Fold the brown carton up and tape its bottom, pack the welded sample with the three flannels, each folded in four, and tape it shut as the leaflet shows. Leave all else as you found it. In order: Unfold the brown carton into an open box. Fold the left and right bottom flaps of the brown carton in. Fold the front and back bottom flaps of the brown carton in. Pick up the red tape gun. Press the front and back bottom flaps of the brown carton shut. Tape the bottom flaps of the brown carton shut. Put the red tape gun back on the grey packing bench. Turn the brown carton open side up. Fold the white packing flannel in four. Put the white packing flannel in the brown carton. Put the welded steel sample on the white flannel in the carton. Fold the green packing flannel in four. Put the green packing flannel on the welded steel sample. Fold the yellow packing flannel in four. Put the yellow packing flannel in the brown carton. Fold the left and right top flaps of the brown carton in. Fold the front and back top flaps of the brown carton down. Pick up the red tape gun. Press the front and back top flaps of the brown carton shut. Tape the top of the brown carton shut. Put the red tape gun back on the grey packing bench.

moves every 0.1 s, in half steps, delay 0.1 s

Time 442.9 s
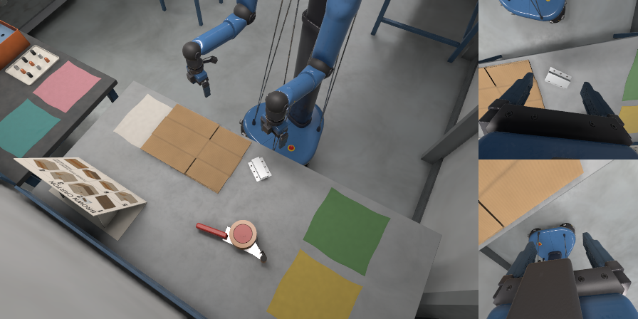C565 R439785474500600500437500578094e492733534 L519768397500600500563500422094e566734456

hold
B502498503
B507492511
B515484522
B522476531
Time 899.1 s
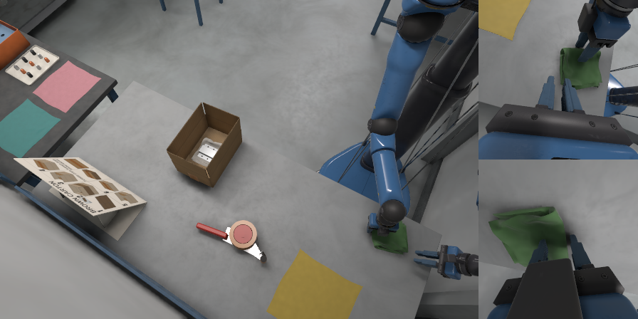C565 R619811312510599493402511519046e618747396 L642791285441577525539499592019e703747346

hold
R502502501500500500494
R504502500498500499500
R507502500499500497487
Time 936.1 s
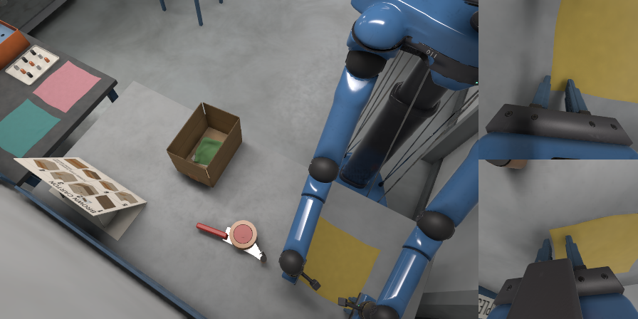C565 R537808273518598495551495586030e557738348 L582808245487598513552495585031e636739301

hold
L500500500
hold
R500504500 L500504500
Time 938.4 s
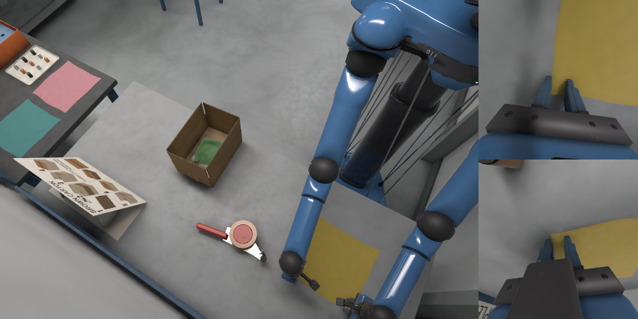C565 R537812273517598495551495586022e557737348 L582812245488599512552496585021e636738301

R502504504501500498494 L504504505503500499494
R502504504502500497500 L502506504504500498500
R501504503503500499495 L502506504503500499494
R501504503503500499495 L502506504503500499494
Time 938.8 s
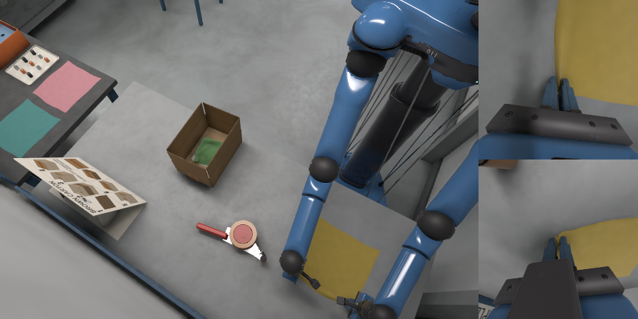C565 R538812274518598496551494586011e557738348 L583812246488598514552494585011e636738301

hold
R500506500500500500500 L502504501
hold
L500506500
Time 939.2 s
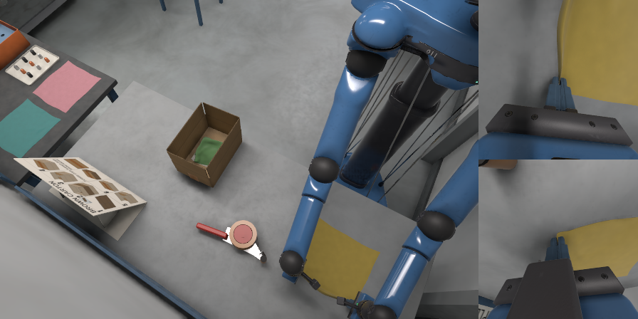C565 R538812274518598497551493586003e557737348 L583812247489598515552493585003e636738301

hold
hold
hold
L500504500
hold
hold
L500506500
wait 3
L500504500
hold
hold
L500506500
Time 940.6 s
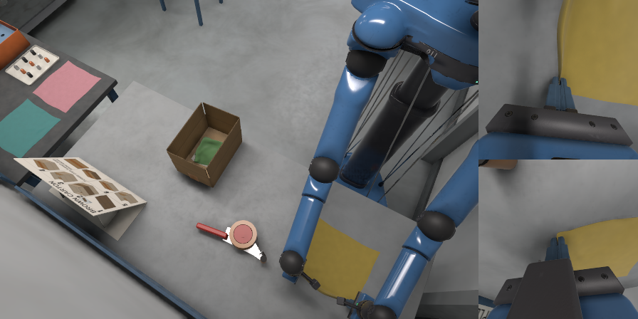C565 R538812274518598497551493586003e557737348 L583812247489598515552493585003e636738301

hold
hold
hold
L500504500
hold
hold
L500506500
hold
hold
hold
hold
L500504500
hold
hold
L500506500
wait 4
L500504500
hold
hold
L500506500
hold
hold
hold
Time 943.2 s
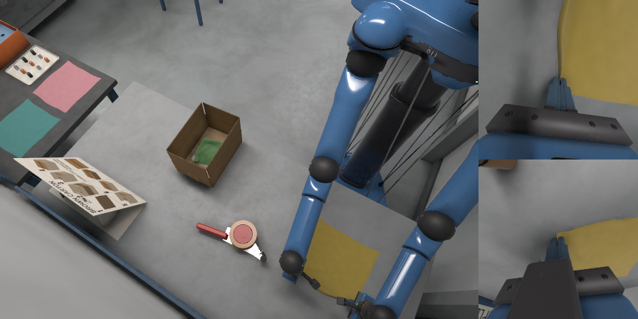C565 R538812274518598497551493586003e557737348 L583812247489598515552493585003e636738301

hold
L500504500
hold
L500506500
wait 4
R502500504497498501500 L502500504496498502500
R505494508493498503500 L504492505493498503500
R507484511491500506500 L507482511491500506500
R511474516489502507500 L511474516489498507500
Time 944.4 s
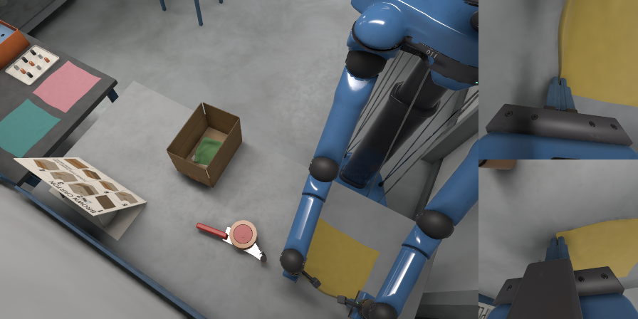C565 R538811275517598495551496586003e559741351 L583811247488598512551496586003e638742304

R515468521487502506500 L517470522488498509500
R517468525486502508500 L517468525488498509500
R519468526488502509500 L516470527487496506500
R518470528489504507500 L516472527487496506500
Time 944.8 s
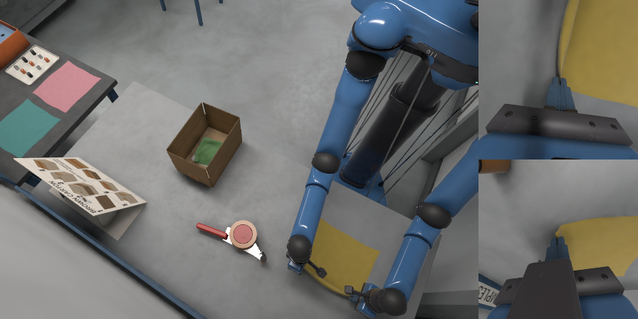C565 R541805279512598485552507585003e564752362 L586805251481598503550507586003e645752314

R516470527489504507500 L517470525488498509500
R518468528486502508500 L518470528488498509500
R518468528486502508500 L520470529488498509500
R518470528488502509500 L518470528486498508500
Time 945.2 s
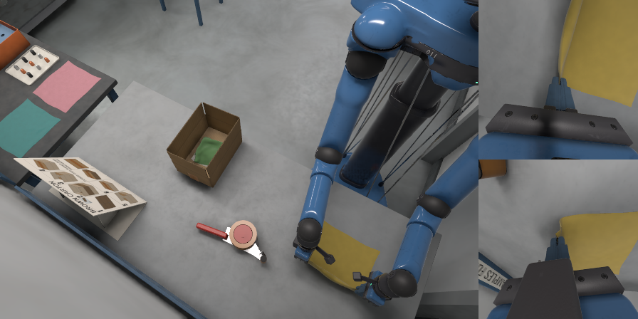C565 R545798285505597475553519583003e569759373 L590798257476597492547519586003e652760324

R519470526489502507500 L517470525487496506500
R519470526489504507500 L518472528489496507500
R518474528486504508500 L520474529488498509500
R520480532485502509500 L520482529485498509500
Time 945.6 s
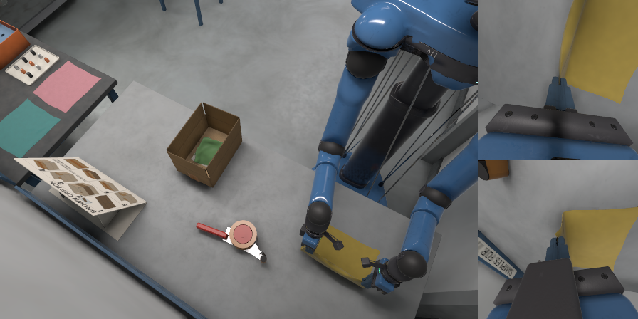C565 R550791291499594466553530579003e574764383 L594791263470594482543530585003e658764333

R520496532485502509500 L519498530483496508500
R522514530485504509500 L520512532483496508500
R520524529485504509500 L520522529485498509500
R518526528485504509500 L519526526485498509500
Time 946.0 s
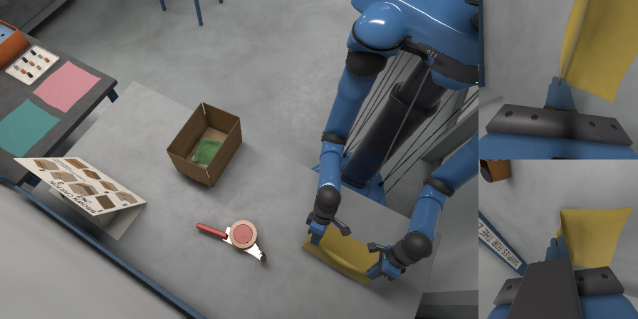C565 R554790298491589455552543574003e579767396 L599790270464588470539544581003e667768345

R517528525485502509500 L517528525485496509500
R517530525485502509500 L516530524485496509500
R517530525485502509500 L516530524486498508500
R516532524486504508500 L516530524488498509500
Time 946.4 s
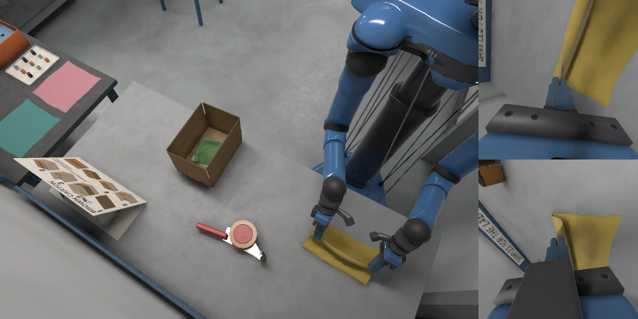C565 R558796304484582445550555567003e584769412 L603797276459582459534555576003e678769358

R516534524486502508500 L517532525488498509500
R516532524486502508500 L516532524486498508500
R514528523489502507500 L514528523489498507500
R513524520491502504500 L513522520491498506500
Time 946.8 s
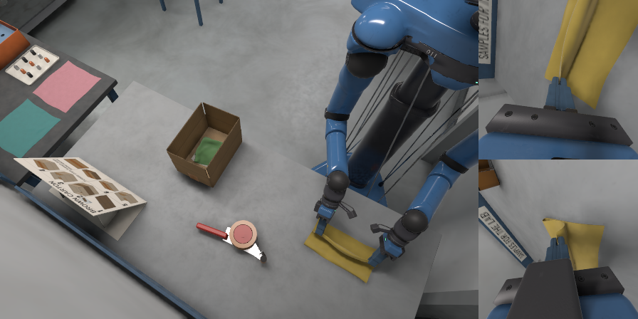C565 R562803309478574437548565559003e586768425 L606803281455574450529565571003e688767368

R509518515493502503500 L510516514492498505500
R505512510495500504500 L506512509493498503500
R504506505 L504506505
hold
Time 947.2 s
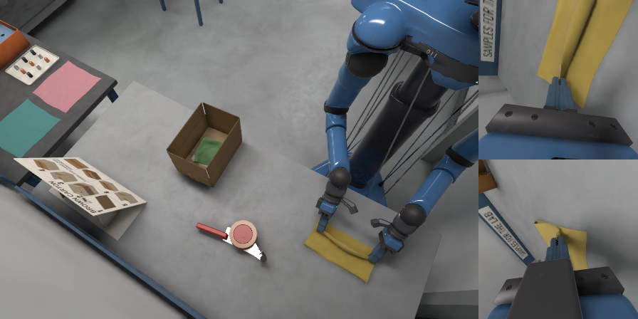C565 R564807313475570433547569555003e586767432 L608807284453570446526569567003e693766372

L500500500
hold
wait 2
R501498503 L502498504
R503498507500502500500 L506498506
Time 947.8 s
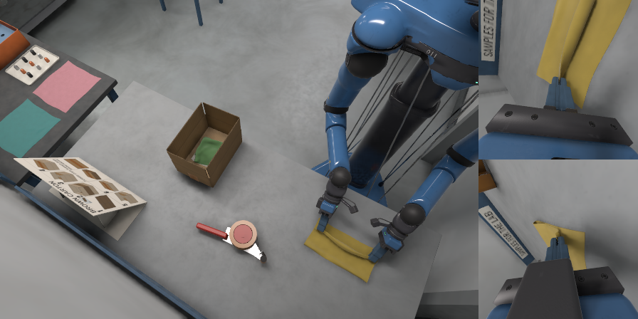C565 R564808313475570433546570555003e585767432 L609808285453569445525570567003e693766373

R505498510 L506496509
R506496513 L507494511
R506496513 L509496512
R506496513 L507496511
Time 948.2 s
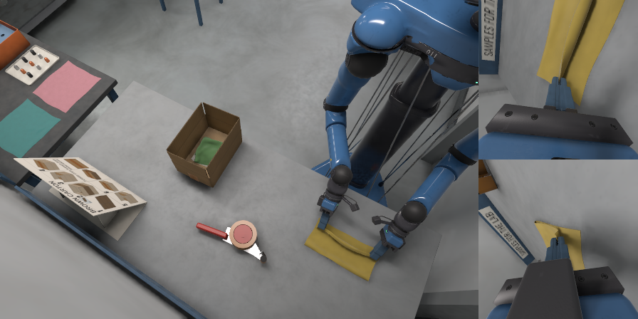C565 R565807315475570433547569555003e585766434 L610807287453569445525570567003e695765374

R505496510 L506496509
R505498508 L505496508
L502498504
R501500503
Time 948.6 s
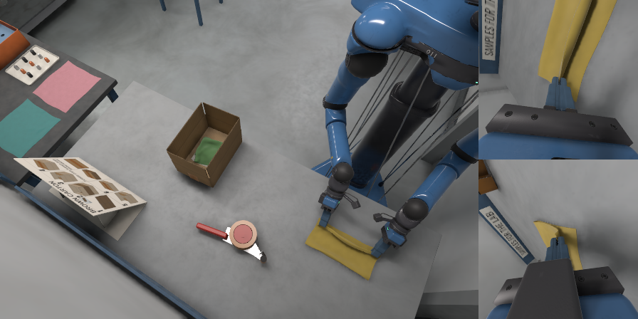C565 R566806317475570433547570555003e585765436 L611806289453569445525570567003e697764376

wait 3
R500500500500500500513 L502500501500500500513
L502502501
R499500502
hold
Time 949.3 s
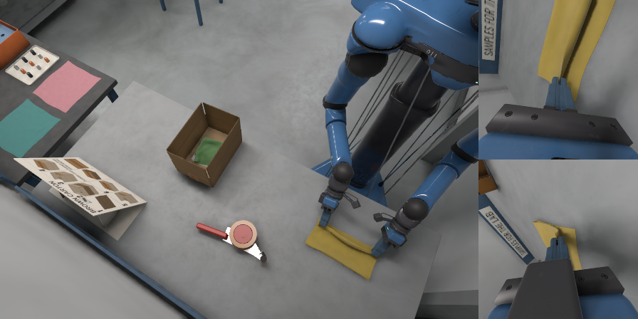C565 R567806318475570433547569555003e585765437 L611806289453569445525570567003e697764376

hold
R502500501
R504498505 L503498507
R505496510500500500504 L507496511500500500504
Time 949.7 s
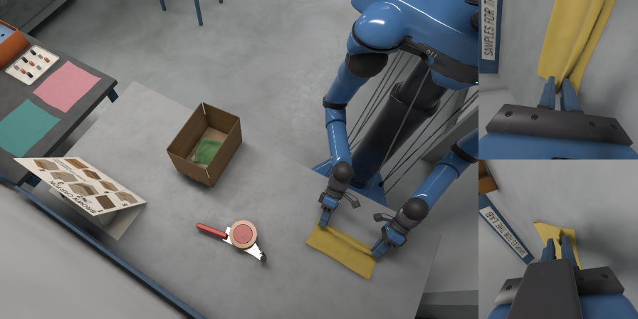C565 R567806318475570433547569555016e585765437 L612806289453569445525570567016e697764376

R509494515 L509494515
R512492519500500500503 L512492519500500500503
R512490519 L512490519
R509486515500500500503 L510486518500500500503
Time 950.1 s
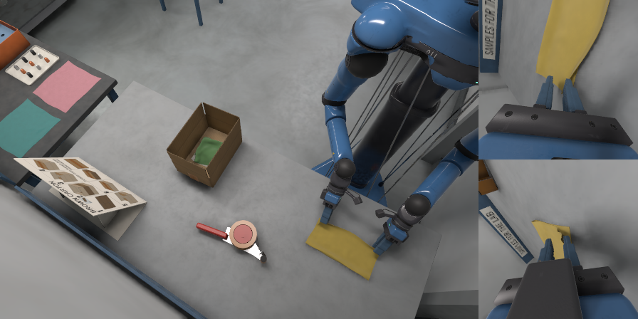C565 R568805321475570433547569555023e584764440 L613805292453569445525570567023e701763378

R508482514 L508482514
R506482513 L507482511
R506484509 L506484509
R506488506 L503488507
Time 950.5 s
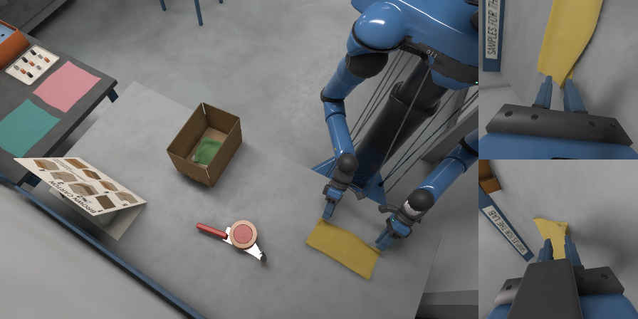C565 R570802324475570433547569555026e583763444 L616802296453569445525570567026e704761380

R502494504
R500498500500500500503 L499498502500500500503
R500500500
hold
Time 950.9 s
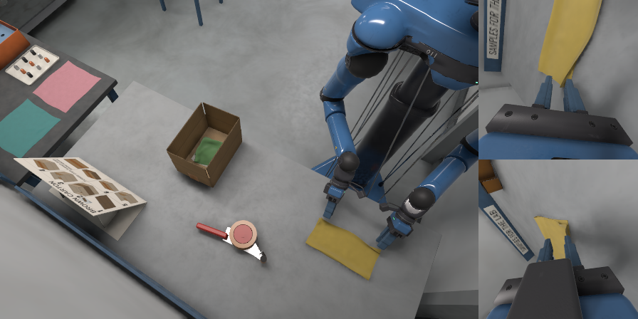C565 R571800325475570433547569555026e582763444 L616800297453569445525570567026e705761380

hold
hold
hold
hold
B500503500
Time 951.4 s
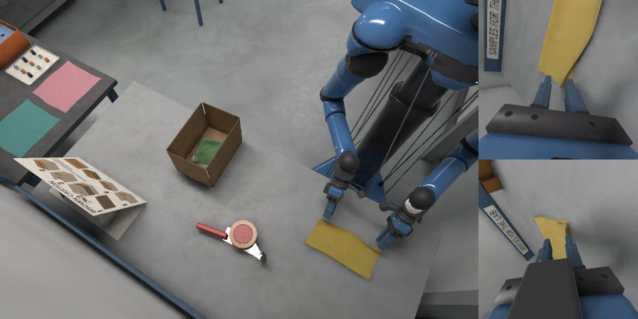C565 R571800325475570433547569555029e582763444 L616800297453569445525570567029e705761380

B498513501
L503500499 B497524501
B496531501
B496530502
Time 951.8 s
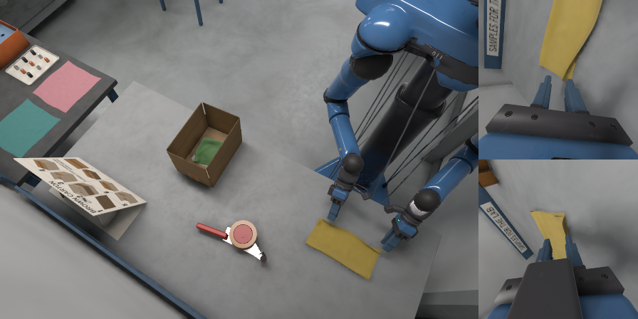C565 R575800323475570433547569555029e587763442 L620800295454569445526570567029e710761378

B497523502
hold
hold
hold
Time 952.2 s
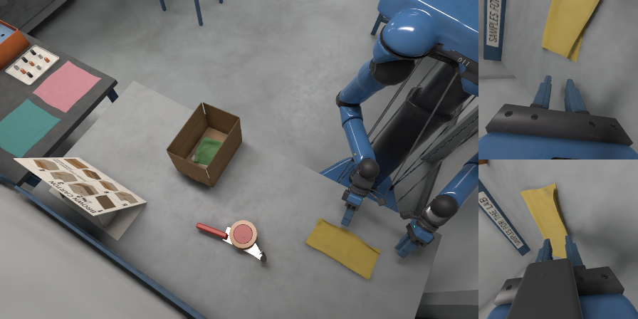C565 R587800318474570433546570555029e596763438 L632800290453569445524570567029e719761374

hold
hold
hold
hold
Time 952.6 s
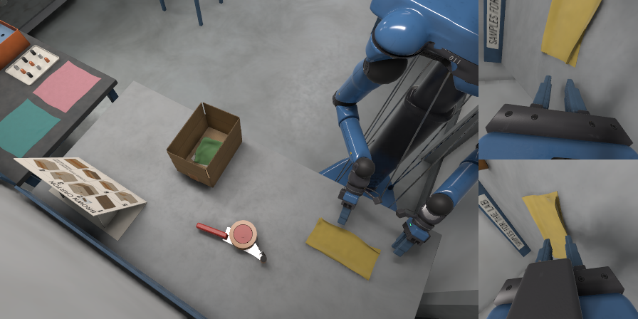C565 R585800319475570433547569555029e595763438 L630800291454569445525570567029e719761374

hold
hold
hold
R499498502502496504500 L492498497504500498500
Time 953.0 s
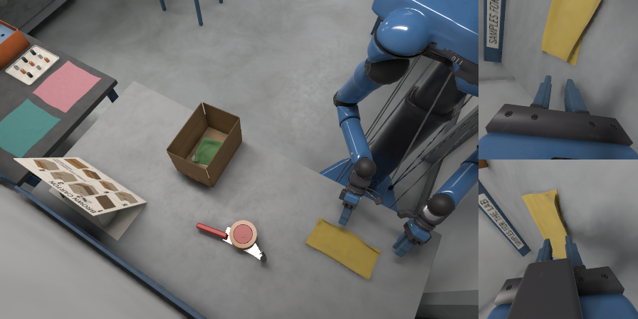C565 R585800319475570433547569555029e596763438 L630800291454569445525570567029e719761374

R499498502503492507500 L485496493508502495500
R496498502506488509500 L473492490510502492500
R491496504509484512500 L463490491515502488500
R488494504509480515500 L452488489518502486500
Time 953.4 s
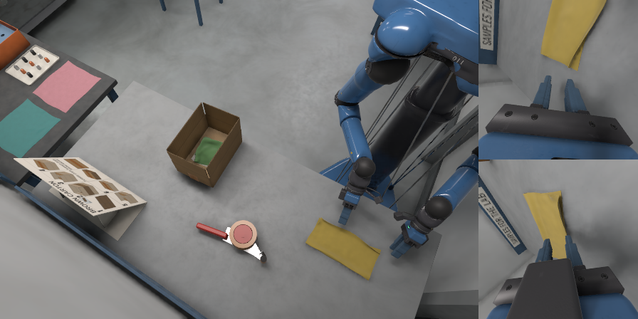C565 R584800319476571434538570561029e596763438 L626799289457575450529564571029e714763370

R487496506510478518500 L447486486519502484503
R489496507512476519500 L447486486522504483500
R489494507513476517500 L449486487522504483500
R489494507513476517500 L447488491519504484500
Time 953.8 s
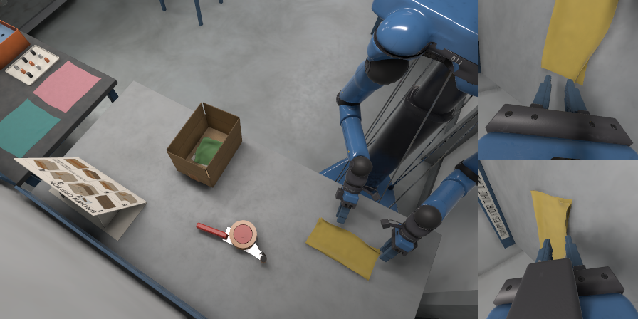C565 R582799321478573436517568571029e599763438 L614796286465586463537549579029e698768356

R489494507512476519503 L445490494518502486500
R489494507512476519500 L443494500518502486500
R487494506512478519500 L441498504517502487500
R487496506512478519500 L441500508516502489500
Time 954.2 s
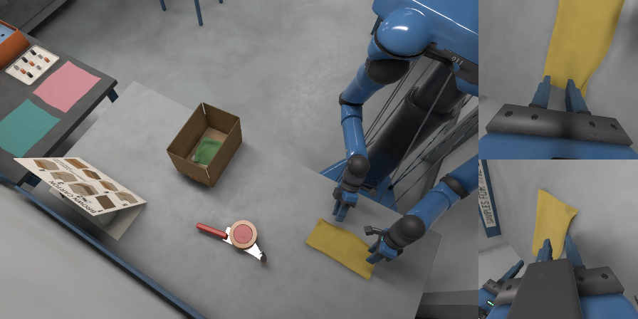C565 R579797322478576439493562578029e601763437 L602795286475594477544532584032e680768343

R488498504512476519500 L443504512516502489500
R486498503512476519500 L443506512514502490500
R486498503513476517500 L442506514514504490500
R486502500513476517500 L444504515514502490500
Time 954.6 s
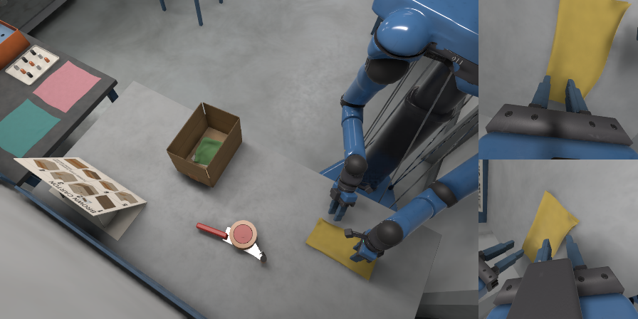C565 R576797323478578442470552580032e603763436 L589796288484598488547518586032e665764335

R484504499512476519500 L444506515512502491503
R484506499510478518500 L442506514512502491500
R482508498510478518500 L442504514512502491500
R483508497512476519500 L442504514512502491500
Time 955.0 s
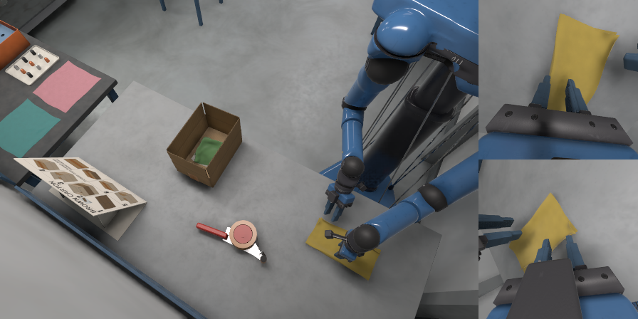C565 R572798323477580445449539577032e604764433 L576797291492600498550506587035e651758329

R483508497513476517500 L444506515512502491500
R482510496513476517500 L445508517511502493500
R482510496512476519500 L446512518509502494500
R482508496512478519500 L449518522505500496500
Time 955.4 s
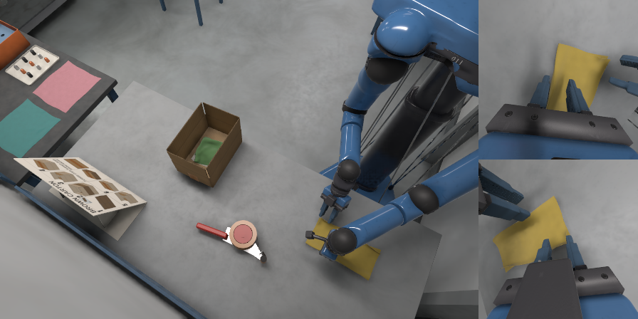C565 R568800322476582448431523568032e604765429 L563799295499600508551494586035e638748325

R482508496512478519500 L451522526503500499500
R483510494509480515500 L458522526
R485512491507484511500 L465520523
R487516487505492508500 L474514515
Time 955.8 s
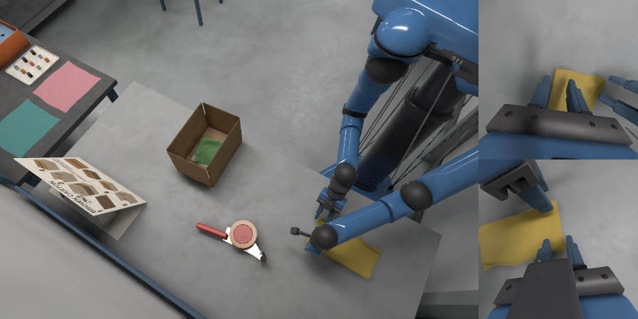C565 R564803321474583450419509557032e604766426 L553804300500600510551492586035e627739324

R490516486 L482508510
R495510492 L490504505
hold
hold
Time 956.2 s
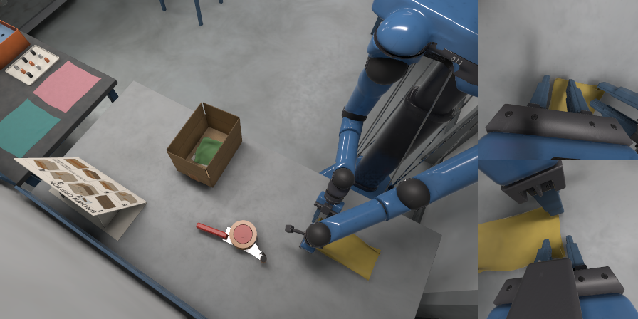C565 R562806319473583451417506556032e603767423 L549806302500600510551492586035e623734325

hold
hold
hold
R500508500 L502512501
R502516501 L504522500
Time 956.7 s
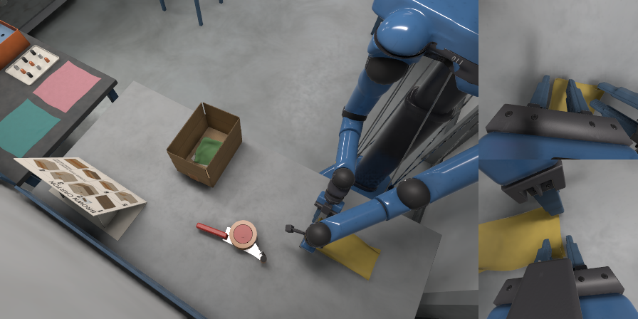C565 R562805319473583451417506556032e603767423 L549806302500600510551492586035e623734325

R502520501 L504524500
R502518501 L503520502
R502512501 L502512501
hold
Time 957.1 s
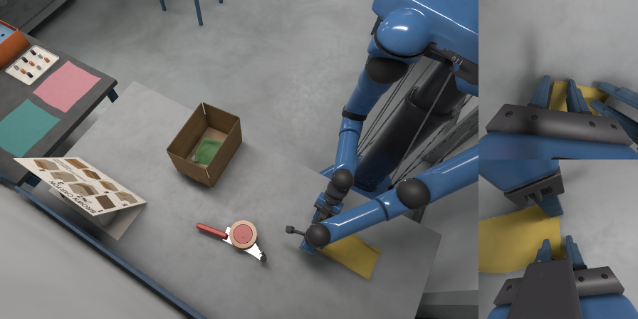C565 R563809319473583451417506556032e603767423 L550811302500600510551492586035e623734324

hold
hold
L500502500
R501500498 L502504501
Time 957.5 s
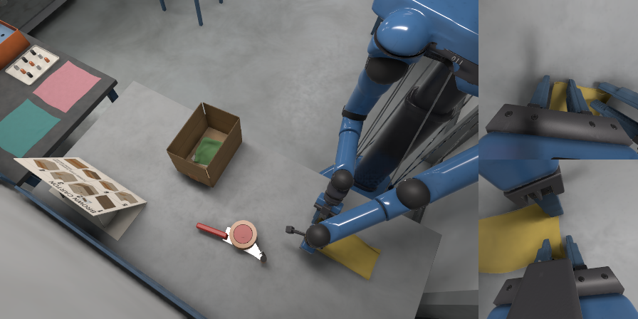C565 R563810319473583451417506556032e603767424 L550812302500600510551492586035e623734324

R499502497 L502506501
L501508503
R500500500498500499497 L501510503500500500495
R501502498 L502508504
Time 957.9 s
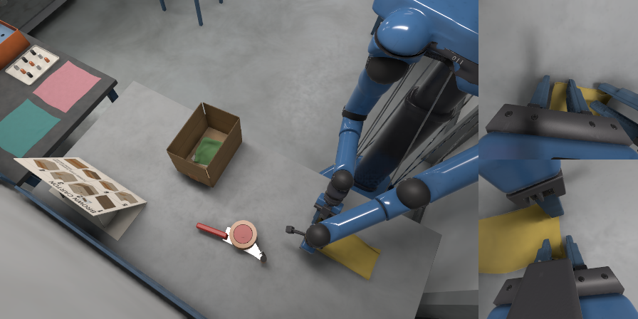C565 R563810318473583451417506556032e603767423 L550812302499600509551493586035e623734324

R502502497499500497492 L505508508504500498490
R503502495 L506508509
R502502497499500497494 L508508510504500498494
R504502498 L507508511
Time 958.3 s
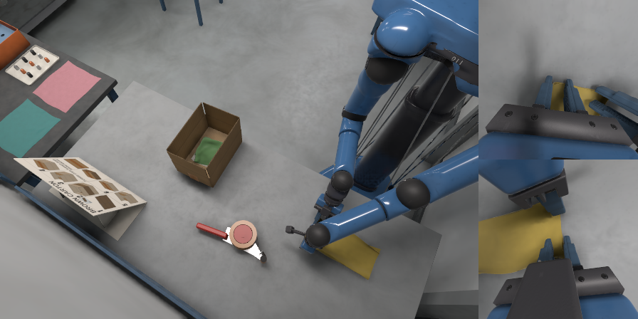C565 R563810317474583450417508556019e603767423 L550812302500600509551492586021e623734325

R506502499499500497497 L507508511504500498494
R504502498498500496500 L507508511
R502504497498500499496 L506508509504500498496
R502504497498498499500 L506506509507500497500
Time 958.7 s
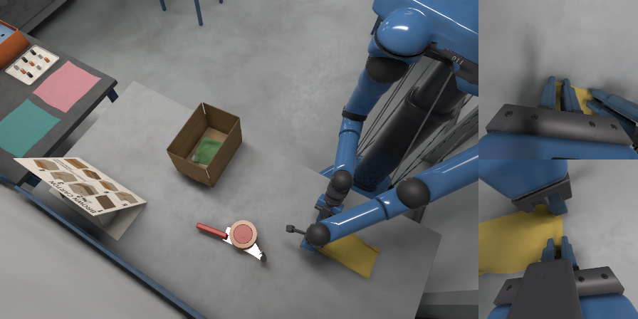C565 R564810317476582449418511556012e603767423 L551812304500599510551491586013e623735325

R503504499499498497494 L506506506504500498494
R500504500501500498494 L504508505503500499494
R500506500 L502508504503500499495
L503508502501500498495
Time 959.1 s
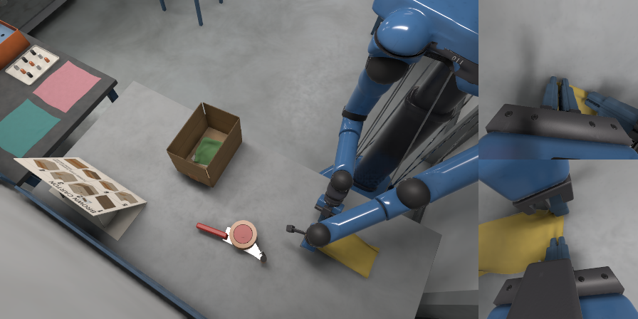C565 R564810317476582448417511555004e603767423 L551812305501599512551489585009e623734325

L502508501501500498495
hold
R500508500
hold
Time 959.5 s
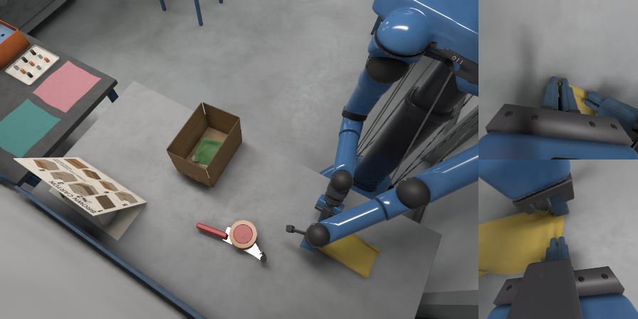C565 R565810317476582448417511555004e603767423 L551812305502599513551488585009e622733324

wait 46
R501506498505500503500 L502502501503502502500
R499502497507500507500 L501494498506502506500
R498496499511500512500 L504484493509502508500
R503488499513500517500 L511476490510502511500
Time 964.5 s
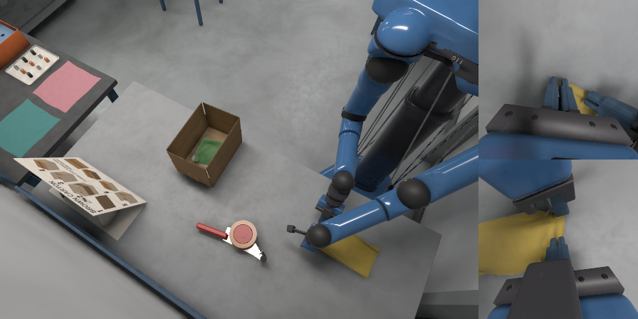C565 R565810316475582449417509555004e602767422 L552812305500599514552488585008e624735324

R511478493513500517500 L519472488510502514500
R522470488510500514500 L526472485510504514500
R528466485507498511500 L528472485510504514500
R529466483508498510500 L529472483512502515500
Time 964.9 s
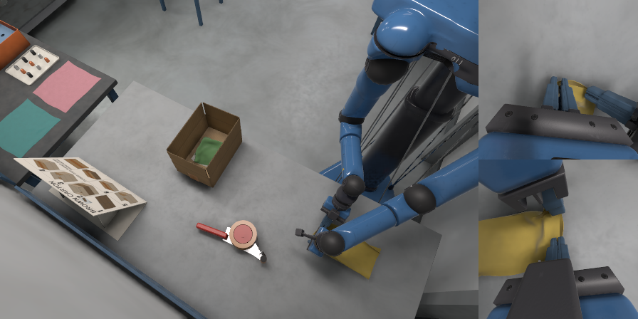C565 R566807315465583457417494555003e599768418 L554806302492597521554486583008e633743323

R528468482506498509500 L529472483512502515500
R529468483506498509500 L527472484512504515500
R530468481506500509500 L528474485512504515500
R530470481506500509500 L529474483511504516500
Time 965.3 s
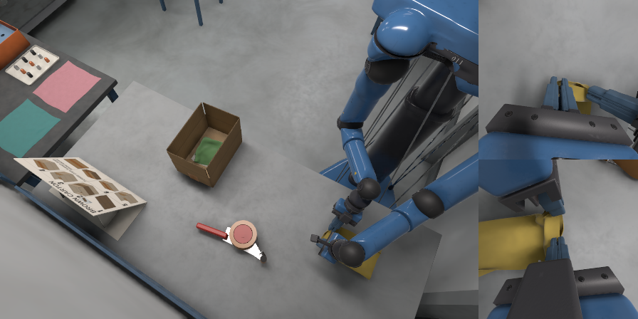C565 R572799312459582460417485554003e597769412 L561800299481594530558486580008e642749321

R531472484506500509500 L529474483513504517500
R531470484506500509500 L529476483513502517500
R530470481506500509500 L530474481513502517500
R530470481506500509500 L529474483513504517500
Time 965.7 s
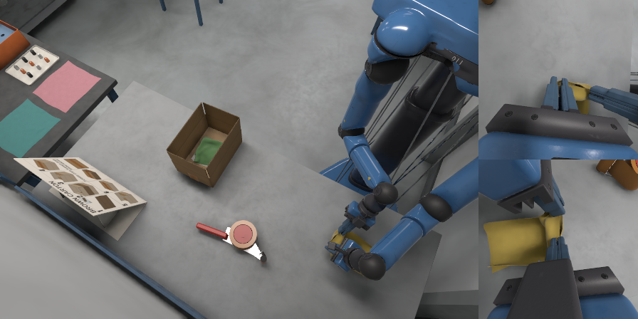C565 R579792308454581464418477553003e598769403 L567794295470587539562486578008e649753319

R528474485506500509500 L527478484511504516500
R523478489505500508500 L523482486510502514500
R518482490503500507500 L516484489508502510500
R513488494502500504500 L511488493505502508500
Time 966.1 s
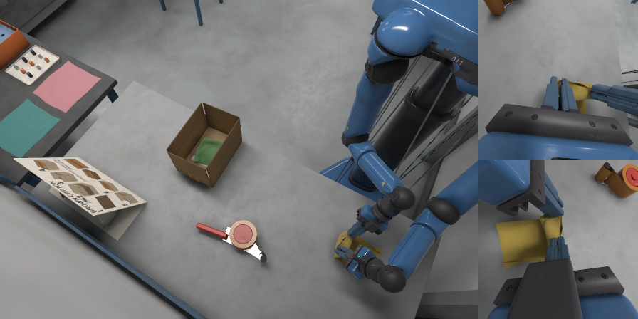C565 R586786304447579468420468551003e600768395 L574788291460578548565488575008e655755317

R508494498
R502498501
hold
hold
